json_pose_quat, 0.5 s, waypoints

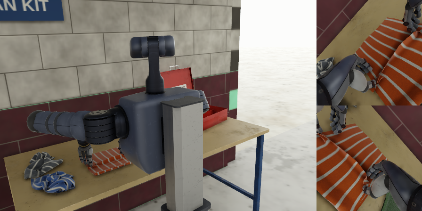R 564 -115 26, -17 0 -98, 96 23 -17, 30, tips 15 24 124, 21 70 125, 4 69 125, -13 70 122, -28 71 110. L 588 101 27, -18 0 -98, -95 27 18, 30, tips 15 -24 124, 21 -69 126, 4 -69 126, -12 -70 122, -28 -72 109. Base. Camera -733 539 697, 79 -56 -25, -58 -81 -4
{"right": {"position": [0.564, -0.115, 0.026], "rotation": [0.068, -0.618, -0.781, 0.055], "gripper": 0.030, "thumb": [0.015, 0.024, 0.124], "index": [0.021, 0.070, 0.125], "middle": [0.004, 0.069, 0.125], "ring": [-0.013, 0.070, 0.122], "little": [-0.028, 0.071, 0.110]}, "left": {"position": [0.588, 0.101, 0.027], "rotation": [0.072, 0.601, -0.794, -0.056], "gripper": 0.030, "thumb": [0.015, -0.024, 0.124], "index": [0.021, -0.069, 0.126], "middle": [0.004, -0.069, 0.126], "ring": [-0.012, -0.070, 0.122], "little": [-0.028, -0.072, 0.109]}, "base": [0.000, 0.000, 0.000]}

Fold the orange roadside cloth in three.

{"right": {"position": [0.569, -0.115, 0.026], "rotation": [0.037, -0.620, -0.783, 0.031], "gripper": 0.031, "little": [-0.028, 0.072, 0.110]}, "left": {"position": [0.591, 0.100, 0.026], "rotation": [0.041, 0.602, -0.797, -0.030], "thumb": [0.015, -0.025, 0.125], "index": [0.022, -0.069, 0.125], "little": [-0.028, -0.072, 0.110]}, "base": [0.000, 0.000, -0.001]}
